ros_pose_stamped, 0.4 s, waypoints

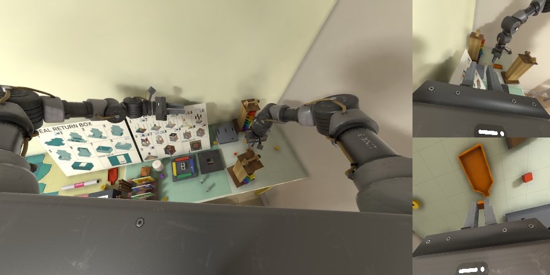R 551 -258 45, 0 -1 -100, -19 98 -1, 14. L 585 145 308, 27 -92 -28, -96 -28 1, 25. Base. Camera 120 3 799, 53 3 -85, 5 -100 0
right_pose: {position: {x: 0.5507, y: -0.2583, z: 0.0446}, orientation: {x: -0.098, y: 0.995, z: -0.003, w: 0.001}}
right_gripper: {position: 0.0138}
left_pose: {position: {x: 0.5845, y: 0.1450, z: 0.3082}, orientation: {x: 0.640, y: -0.479, z: 0.479, w: 0.363}}
left_gripper: {position: 0.0246}
base: {forward: 0.0000, left: 0.0000, turn_left: 0.000}

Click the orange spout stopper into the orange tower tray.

right_pose: {position: {x: 0.5366, y: -0.2457, z: 0.0455}, orientation: {x: -0.182, y: 0.983, z: -0.003, w: -0.002}}
right_gripper: {position: 0.0000}
left_pose: {position: {x: 0.5843, y: 0.1451, z: 0.3083}, orientation: {x: 0.640, y: -0.479, z: 0.479, w: 0.363}}
base: {forward: -0.0001, left: 0.0000, turn_left: 0.000}
